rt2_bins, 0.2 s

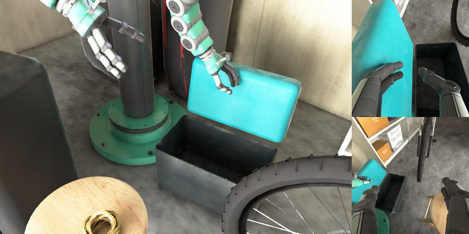R 484 -401 788, 66 40 -64, 49 -87 -4, 126, tips 0 -75 146, 12 74 147, -12 74 147. L 489 72 463, 60 26 -76, 20 -96 -17, 30, tips 0 24 146, 12 -23 147, -12 -23 146. Camera 988 -799 1114, -52 57 -63, 74 67 0

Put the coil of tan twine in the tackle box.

0 130 126 127 126 131 124 3 128 132 128 128 124 128 128 124 128 128 127 134 128 128 128 194 128 128 128 128 128 128 128 128 128
